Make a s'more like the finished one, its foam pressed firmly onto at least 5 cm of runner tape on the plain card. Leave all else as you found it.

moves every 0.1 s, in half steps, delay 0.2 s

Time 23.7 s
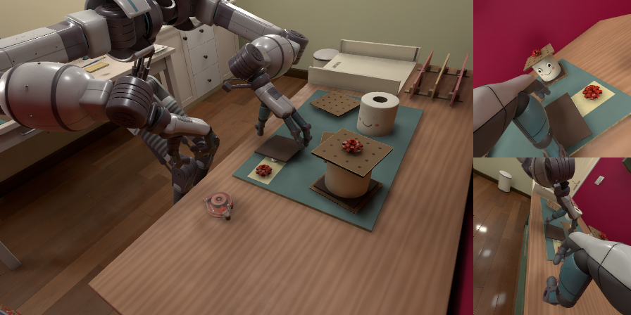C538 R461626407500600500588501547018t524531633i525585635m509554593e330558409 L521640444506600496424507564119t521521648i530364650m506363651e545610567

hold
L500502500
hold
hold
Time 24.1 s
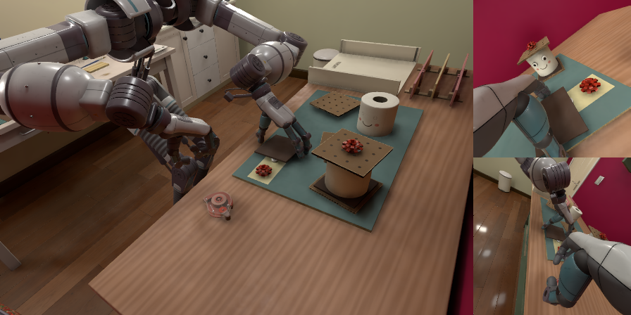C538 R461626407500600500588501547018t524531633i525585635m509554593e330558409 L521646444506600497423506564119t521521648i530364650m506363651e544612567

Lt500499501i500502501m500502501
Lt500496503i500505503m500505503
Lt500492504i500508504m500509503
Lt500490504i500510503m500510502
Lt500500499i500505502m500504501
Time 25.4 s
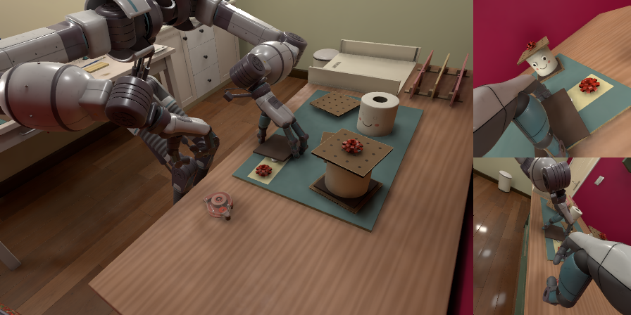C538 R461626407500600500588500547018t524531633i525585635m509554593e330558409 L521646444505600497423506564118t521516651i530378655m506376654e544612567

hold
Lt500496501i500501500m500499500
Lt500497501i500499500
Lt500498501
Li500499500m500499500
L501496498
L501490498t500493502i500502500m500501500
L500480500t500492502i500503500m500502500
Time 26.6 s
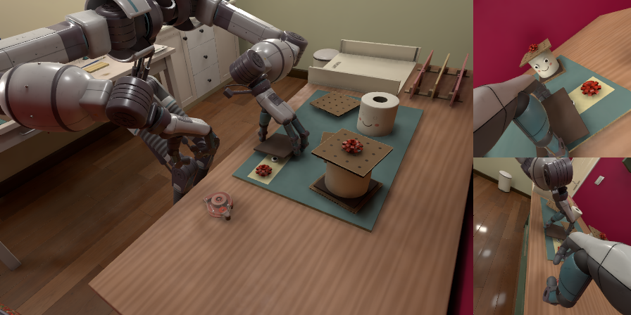C538 R461626407500600500588501547018t524531633i525585635m509554593e330558409 L521643444506600497423506564116t521513652i530377655m506376654e544611567

L500482600504488502500t500492502e519498564
L529488577503484503500t500488503i500507501m500503500e516498556
L568490530505484504500t500492502i500505501e514486529
L596494483507484503500t500494501i500503501m500502500e510480497
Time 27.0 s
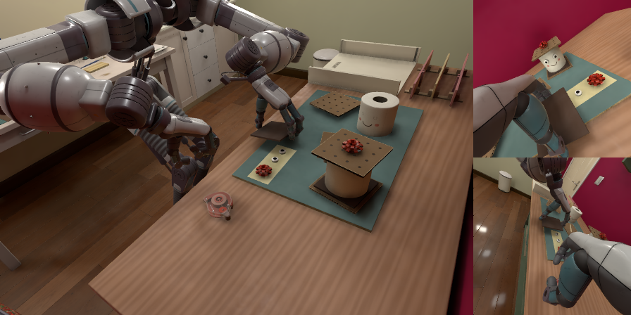C538 R461626407500600500588500547018t524531633i525585635m509554593e330558409 L519637459505600498420505560111t522512652i530381654m506380654e547610576

L604494456506482502500t499497501i500502501e505476476
L601494448506482502500e501476466
L601494448504482502500t500498500i500501500m500501500e499474461
L601494448504484500500e498474458
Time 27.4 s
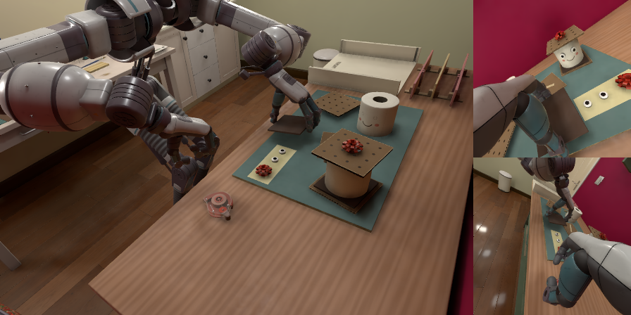C538 R461626407500600500588501547018t524531633i525585635m509554593e330558409 L535635460503600502414501551109t521510653i530381655m506380654e550607578

L601498448503484499500t500499501m500500501e497474455
L594504450503486499500t500499501e493478454
L591512453503488499500e491482458
L569522463500490500500t500498501m500501500e490492466
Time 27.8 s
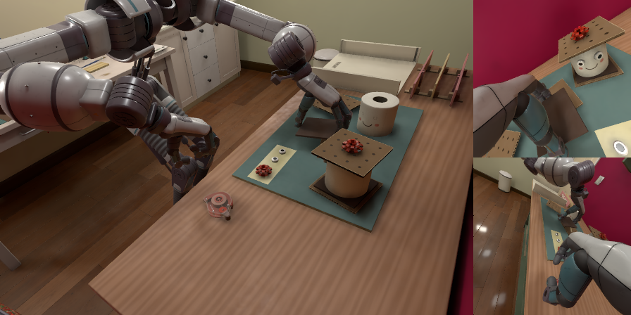C538 R461626407499600500588501547018t524531633i525585635m509554593e330558409 L553635451501600506409498542110t521511652i530381655m506380654e549602569

L541528480
L516522492
L503514499499500497500
hold
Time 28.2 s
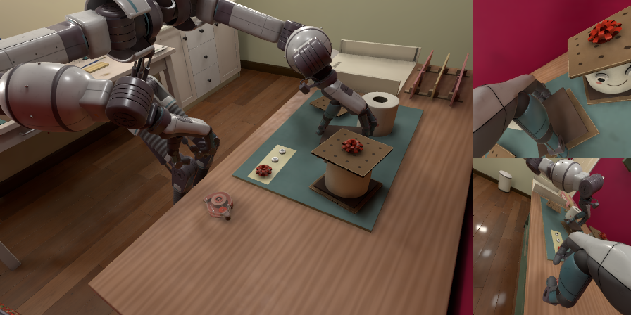C538 R461626407499600500588501547018t524531633i525585635m509554593e330558409 L569638443499600507406497534110t521511653i530382655m506380655e547600562

hold
hold
L502508496
L503516493500498500500
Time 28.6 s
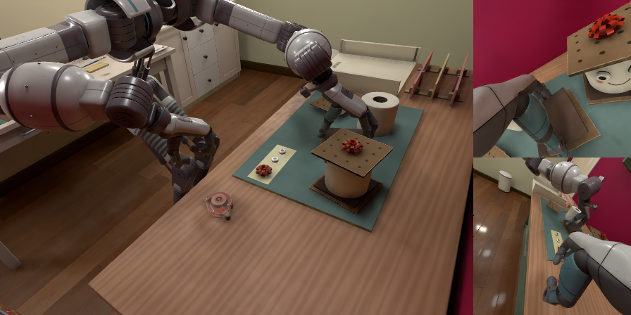C538 R461626407500600500588500547018t524531633i525585635m509554593e330558409 L570640442500600507406498534110t521511653i530382655m506380655e547600562

L502522494
L501520498
L502514501
hold
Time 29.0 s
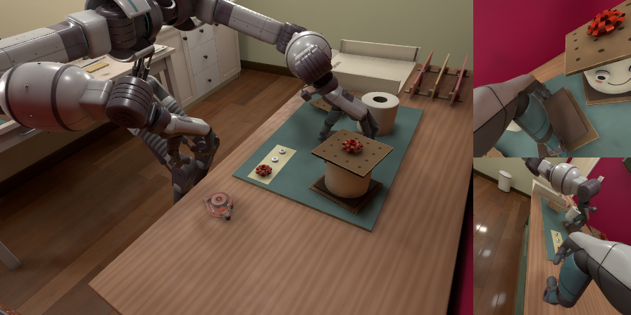C538 R461626407500600500588501547018t524531633i525585635m509554593e330558409 L570642441500600507406498533110t521511653i530382655m506380655e546602561

hold
hold
hold
Lt500499500
Lt500501500i500499500m500499500
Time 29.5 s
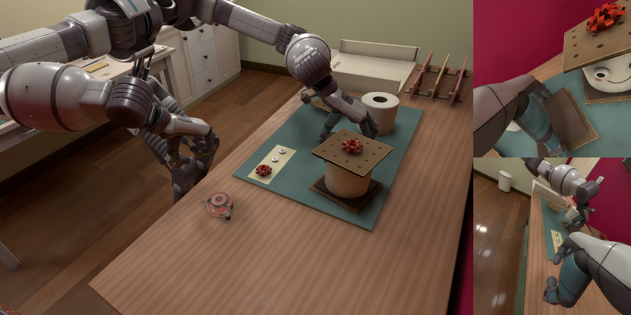C538 R461626407500600500588500547018t524531633i525585635m509554593e330558409 L570644441501600507406499533110t521511653i530382655m506381655e546602562

hold
Lt500501500i500499500m500498500
L500502500i500498500
Lt500503499i500497500m500495500
Lt500505497i500495500m500489500
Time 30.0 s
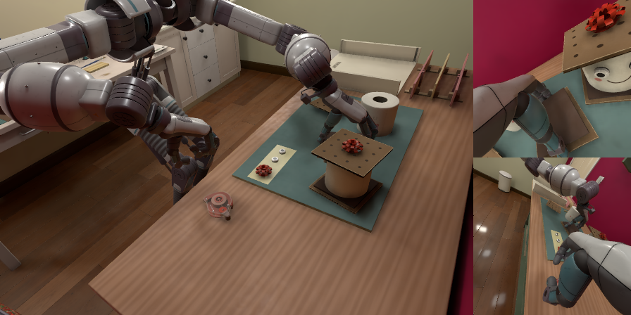C538 R461626407500600500588500547018t524531633i525585635m509554593e330558409 L570644441501600507406499533112t521513652i530380655m506380654e546602562

Lt500507497i500490498m500485499
Lt500503498m500489498
L500498500m500498499
L497488501t500498501m500502500
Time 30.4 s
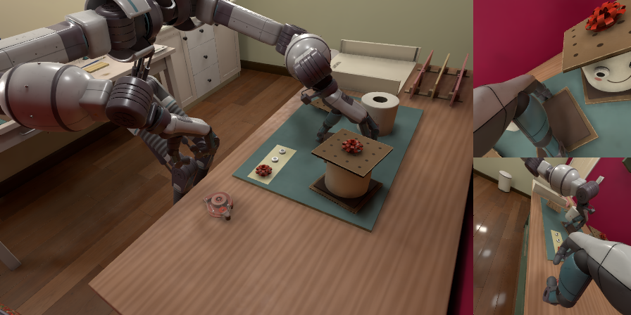C538 R461626407500600500588500547018t524531633i525585635m509554593e330558409 L570644441500600507406498533119t521518650i530371654m506367654e546602562

L490476503500500504500
L470468509503500514500t500498501
L446468517506500522500e502490496
L428478522507500525500e501498498
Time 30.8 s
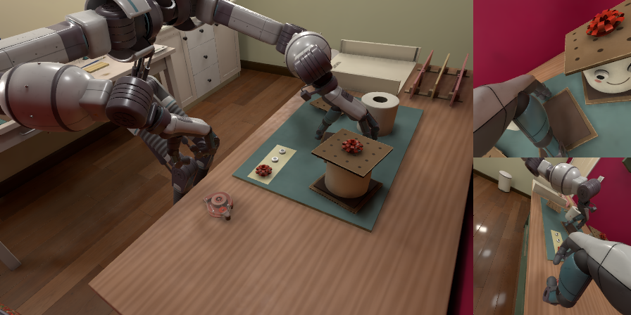C538 R461626407500600500588500547018t524531633i525585635m509554593e330558409 L569641442498600507406496533119t521517650i530369653m506367653e546602561

L428490522506500522500e504494502
L446508517505500515500e506492507
L468516509e506488507
L485526505e502500505
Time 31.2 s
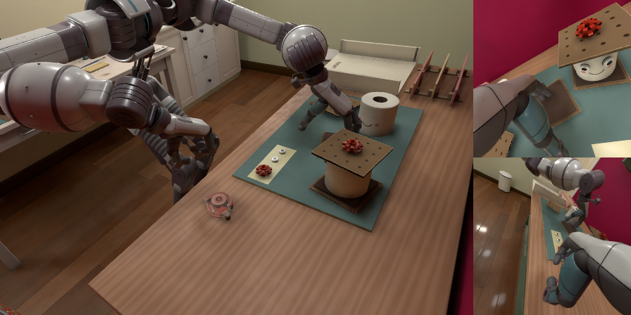C538 R461626407500600500588500547018t524531633i525585635m509554593e330558409 L555637446484598511407481532119t521516651i530369653m506367654e547601562

L497528501
L500534500
L500540500m500501501
L499546502
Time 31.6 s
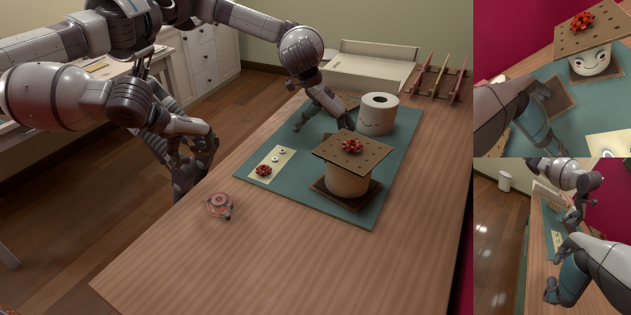C538 R461626407500600500588500547018t524531633i525585635m509554593e330558409 L552640447484598511407482532119t521516651i530369653m506368653e547600563

L501550503
L501550503m501500503
hold
Li500499500m501499504
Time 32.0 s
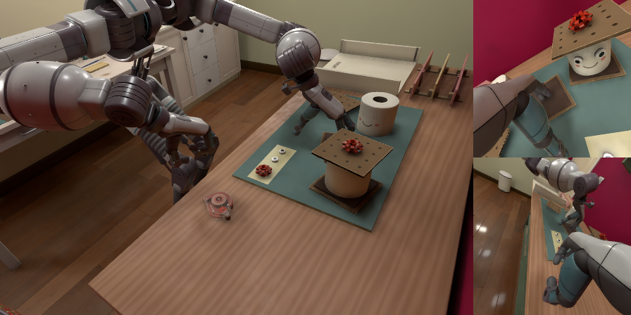C538 R460626408500600500588500547018t524531633i525585635m509554593e330558409 L552641447489599509406486533119t521516651i530369653m505368651e547601563

hold
Lm501498504
hold
Lm501497504
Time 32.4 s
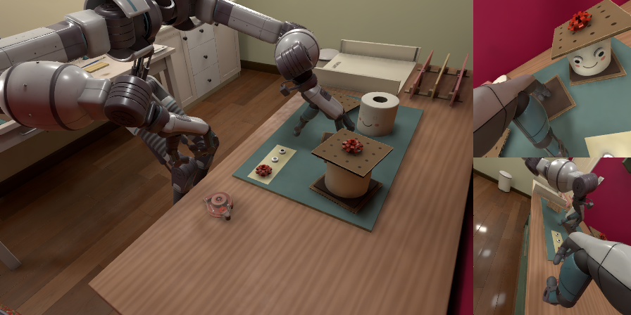C538 R460626408500600500588500547018t524531633i525585635m509554593e330558409 L552642446491599509406489533119t521516651i530368653m505369652e547601564

hold
Lm502497504
L504540502t500504498i500497498m502492501
L504528502i500496498m502491500
L504502502i500495497m502490499
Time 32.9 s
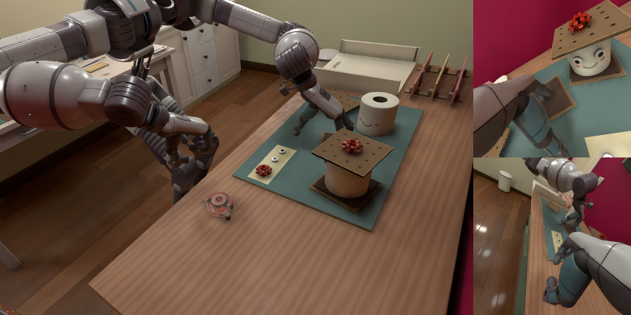C538 R460626408500600500588500547018t524531633i525585635m509554593e330558409 L552641447491599509406489532119t521516651i530368653m505369654e547601563

L504466502i500493496m502490498e507472492
L508428501504500512500m501491498e521430496
L509394504499498502500m499500498e532392500
L519388512495496496500m499504499e532388511
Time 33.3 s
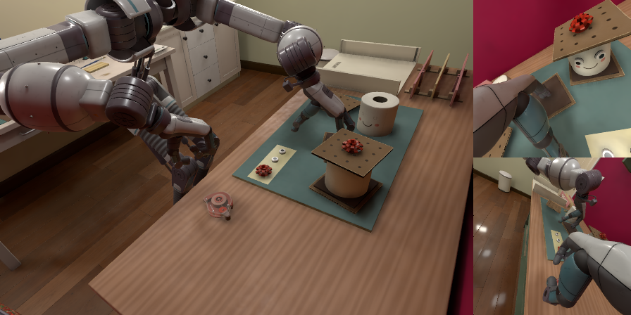C538 R461626407500600500588501547018t524531633i525585635m509554593e330558409 L552639447486598511407483532119t521520649i530368653m507361653e548600563

L539400520495494491500m499505499e525416523
L565422526494494489500e521448534
L586450533494496489500e519468542
L597470537495496487500
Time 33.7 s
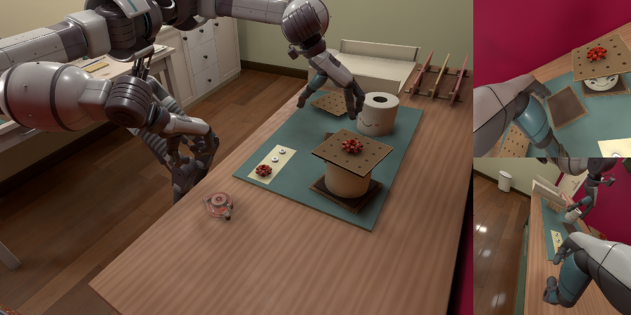C538 R461626407500600500588500547018t524531633i525585635m509554593e330558409 L558616449490599508405488530119t521520649i530367652m506363651e554580565

L603478540493494486500
L600484541493494486500
L602486542493494486500
L601494539493496486500
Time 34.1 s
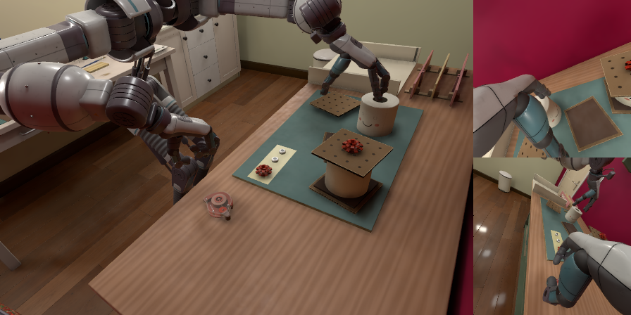C538 R461626407500600500588500547018t524531633i525585635m509554593e330558409 L578610456498600503404497527119t521520649i530367652m506364651e557575574

L593508536494496489500
L571522527495496491500
L541530517
L515526506
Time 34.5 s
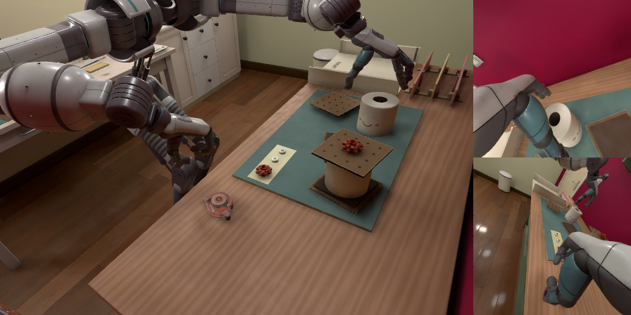C538 R461626407500600500588500547018t524531633i525585635m509554593e330558409 L597609464506600499403506524119t521520649i530367652m506364651e559576584

L504512502499500497500
hold
hold
hold
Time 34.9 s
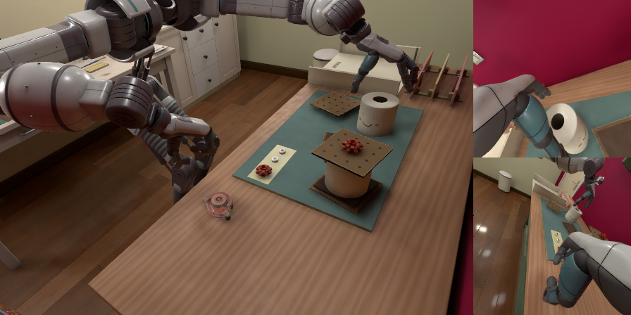C538 R461626407500600500588500547018t524531633i525585635m509554593e330558409 L601613465508600498403508523119t521520649i530367652m506364651e559578587

L500516500t501498501i500502500m500501501
L500532500t500497502
L501554503t500496501i500502500m500501500
L502560501t500499501i501496499m500501501
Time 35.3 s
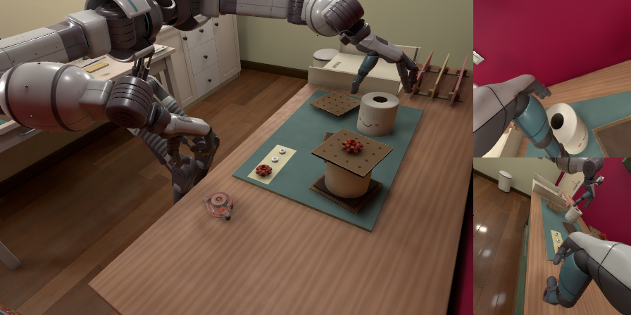C538 R461626407500600500588500547018t524531633i525585635m509554593e330558409 L601614465508600498403509523119t521519649i529368653m506364651e559579587

L502558501t500499500i501495498m499500500
L500544500t500496501i500498499m500501500
L500522500t500499500i500495498m500503501
L497512501t500501500i500494498
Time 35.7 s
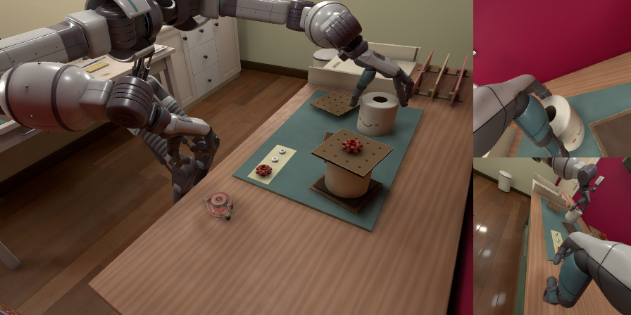C538 R461626407500600500588501547018t524531633i525585635m509554593e330558409 L601626466508600498403508523119t521516650i530372654m506365652e558585588

hold
Li500496498
Li500500499
Lt500497501i500506502m500502501
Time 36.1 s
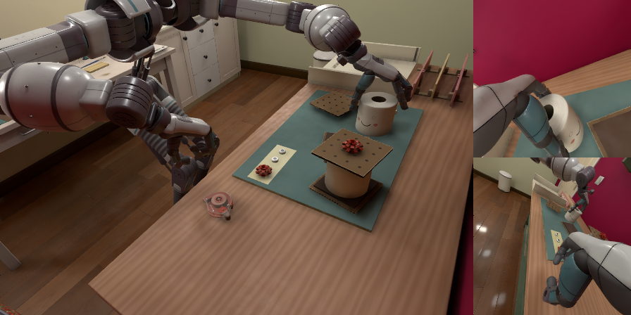C538 R461626407500600500588500547018t524531633i525585635m509554593e330558409 L601628466508600498403509523119t521516651i530367652m506368653e558587588

Lt500493502i500509502m500506501
Lt500491502i500510502m500509501
Lt500491502i500508501m500510501
Lt500505499m500510501
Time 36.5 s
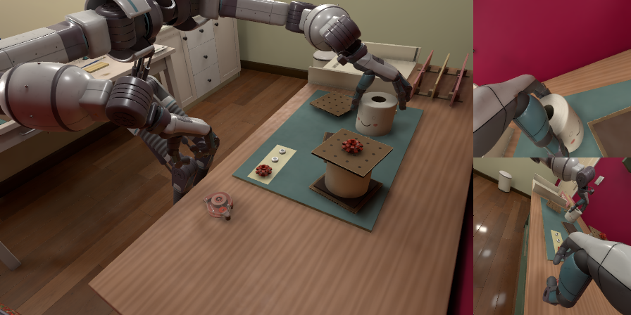C538 R461626407500600500588500547018t524531633i525585635m509554593e330558409 L601628466508600498403509523118t521512652i530375654m506372654e558587588

Li500500501m500510500
Lm500505500
Lt500488503i500503500m500497500
Lt500481504i500506500m500497500
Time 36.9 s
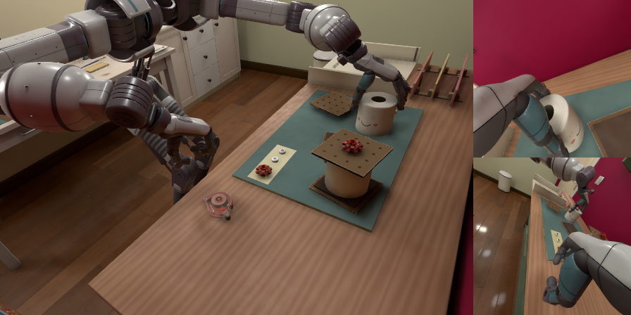C538 R461626407500600500588500547018t524531633i525585635m509554593e330558409 L601628466508600498403509523115t521516651i530378655m506383655e558587588

Lt500481504i500507501m500499500
L500496500t500488502i500507501m500504500
L500488500t500492501i499509501m500505500
L498478499e504482500
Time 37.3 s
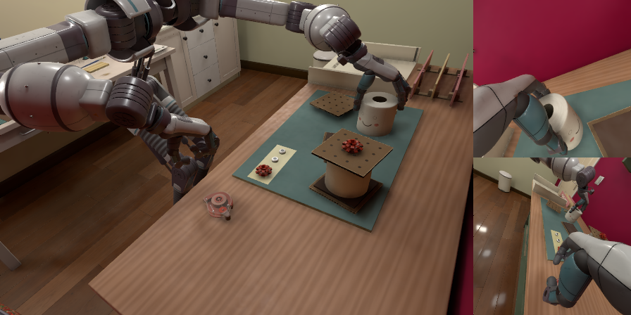C538 R461626407500600500588500547018t524531633i525585635m509554593e330558409 L601628466508600498403508523106t521505654i530379654m506380655e558587588

L496468498
L483466489500508500500
L464472472500524500500
L446484458502542501500
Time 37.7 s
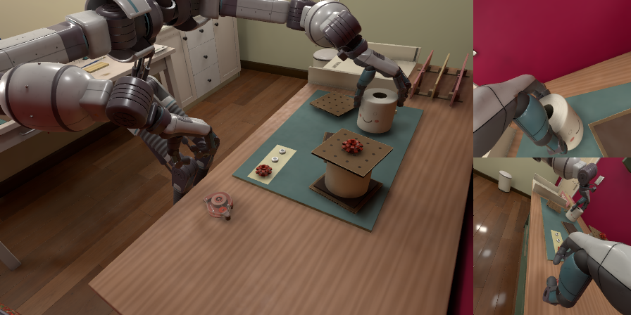C538 R461626407500600500588501547018t524531633i525585635m509554593e330558409 L600624466508600498403508523102t521504654i529382655m506382654e559584588

L439490453502556501500e501494507
L438492455501562503500e502496512
L441494459499566502500e502498512
L439498458499568502500e500504506
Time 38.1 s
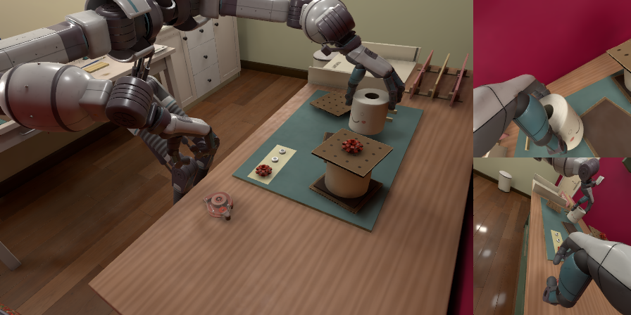C538 R461626407500600500588500547018t524531633i525585635m509554593e330558409 L591621458507600497412508546101t521504654i529383655m506382655e559583587

L440496456497568501500e499504502
L441496454497562501500e497504490
L443496455497556501500e497504481
L451498462497542501500t500492501i501507501m500504500e496504483
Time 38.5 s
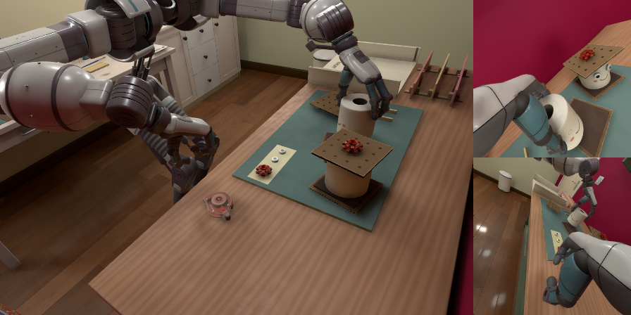C538 R461626407500600500588501547018t524531633i525585635m509554593e330558409 L578620449505600494446507584101t521504654i529383655m506383655e559583588

L467504476497526501500
L483506489
L493504495499504502500
hold
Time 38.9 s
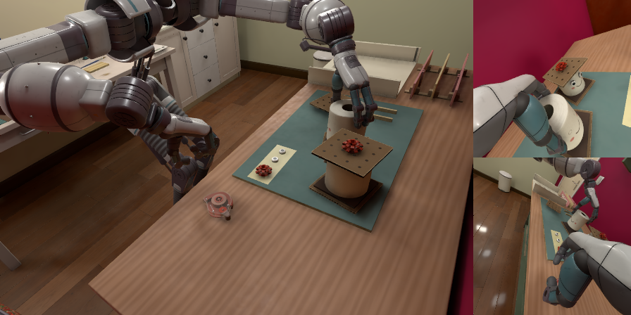C538 R461626407500600500588500547018t524531633i525585635m509554593e330558409 L569620442503600492469508595100t521503653i530384655m506383655e558583585

hold
hold
L502500501500488500500
L502502501500478500500
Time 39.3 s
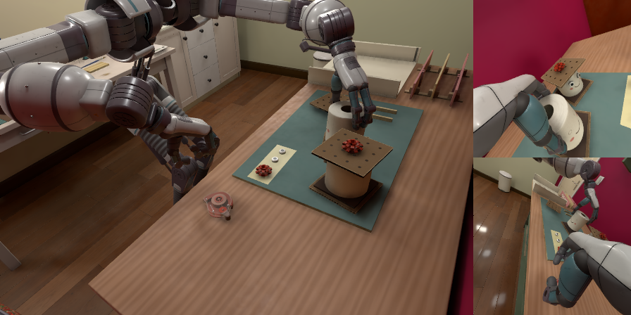C538 R461626407500600500588501547018t524531633i525585635m509554593e330558409 L569620442502600492470508595099t521503653i530384655m506384655e558584584

L500506500500468500500
L498506499500462500500
L498506499500458500500
L498504499500458500500e496498477
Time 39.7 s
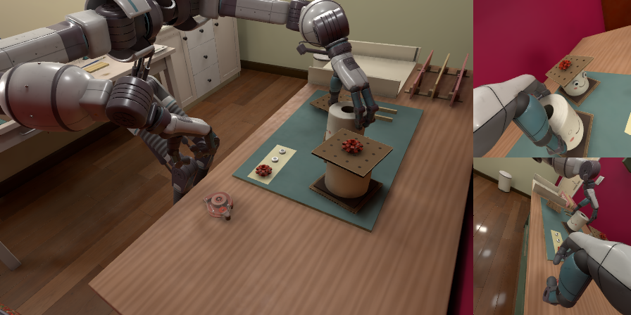C538 R461626407500600500588501547018t524531633i525585635m509554593e330558409 L569621442503600492455508589099t521503653i530384655m506384655e558584583

L498506499502458501500
L499504497502458501500
L501504498501458498500
L500504500501458498500
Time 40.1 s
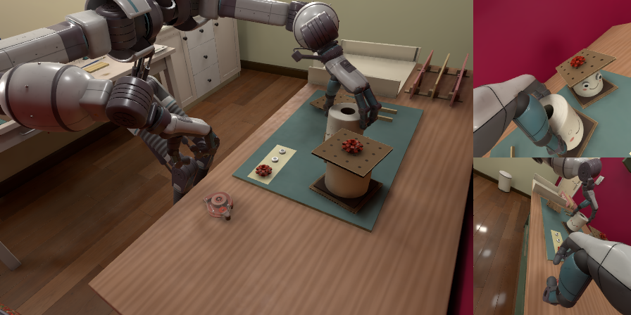C538 R461626407499600500588501547018t524531633i525585635m509554593e330558409 L569622442504600494431507572099t521503653i530384655m506384655e557585580

L498506499501458498500e489498463
L498506499500458500500
L499506497501460498500
L500510500501464498500
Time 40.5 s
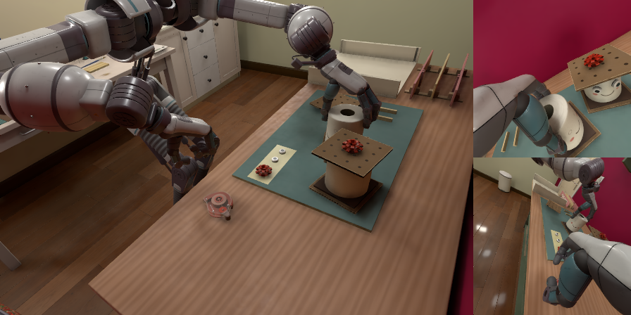C538 R461626407499600500588501547018t524531633i525585635m509554593e330558409 L569623442506600495413508549099t521503653i530384655m506384655e555586573

L498514499501476498500
L500520500
L500516500
hold
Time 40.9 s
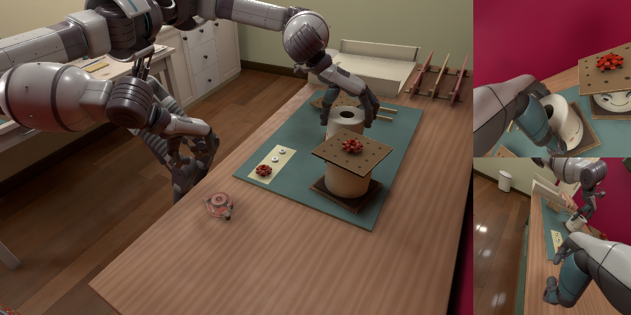C538 R461626407500600500588501547018t524531633i525585635m509554593e330558409 L569625441508600496405509529099t521503653i530384655m506384654e552587566

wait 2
Lt501496500i499503500m500501500
Lt500499500i500499500m501500500
Lt500501500m500499500
Lm500499500
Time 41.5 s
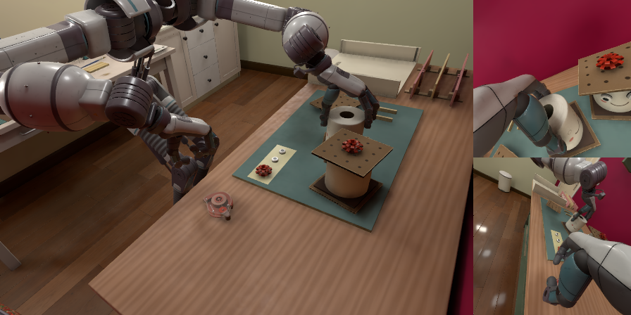C538 R461626407500600500588500547018t524531633i525585635m509554593e330558409 L569625441508600496405509529099t521503653i530384655m506384654e552588565

Lt500501500i500500501m500499500
L499506502i500499500m500498500
Lt500503500i500496500m500495500
Lt501508499i499493500m500490500
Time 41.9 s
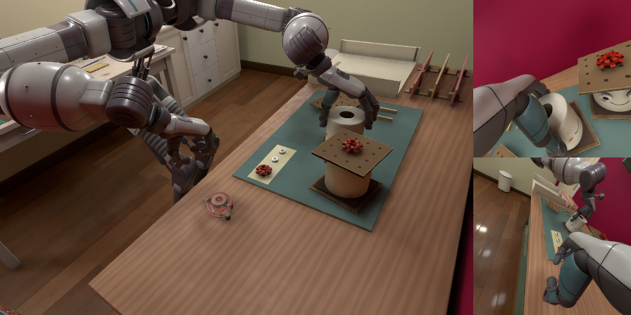C538 R461626407500600500588500547018t524531633i525585635m509554593e330558409 L569626441508600496405509529105t520506653i531380655m506382654e552588566

Lt501512497i499488498m500488500
Lt502511496i499490497m500492499
Lm500496499
Lt500499500
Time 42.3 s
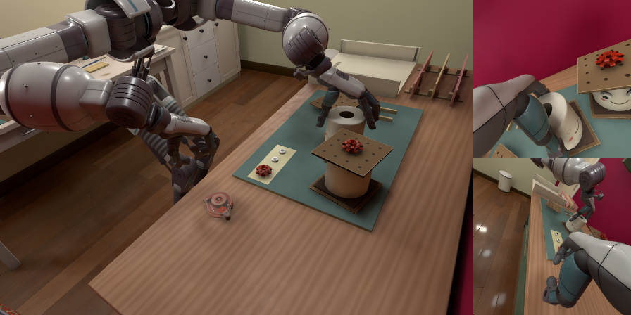C538 R461626407500600500588500547018t524531633i525585635m509554593e330558409 L569627442508600497405509529119t521516651i530368653m506370655e552588566

L500494500t499495502i500502501e503490499
L500482500i500503501e504484500
L500464500i500503501e505478498
L500446500e504472495
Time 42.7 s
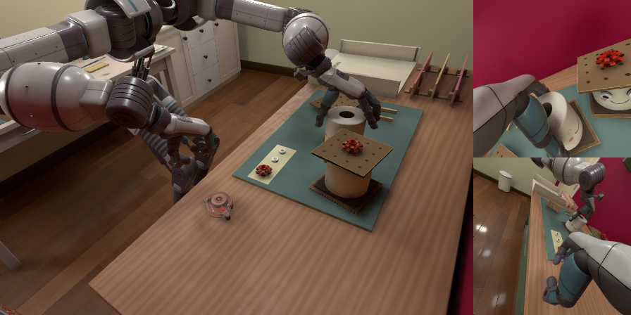C538 R461626407500600500588501547018t524531633i525585635m509554593e330558409 L569627442508600497405509529119t521517650i530366652m506368654e552588566

L500440500e504470495
L500452500e503472493
L500474500e502486496
hold
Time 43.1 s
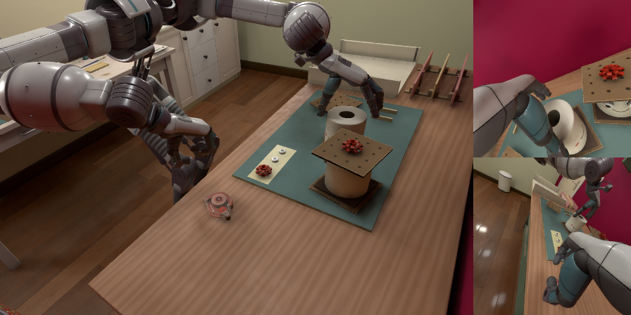C538 R461626407500600500588500547018t524531633i525585635m509554593e330558409 L569617442508600496405509530119t521515651i530368653m506368654e553583565

L500498500
hold
hold
L497510501
L497522503
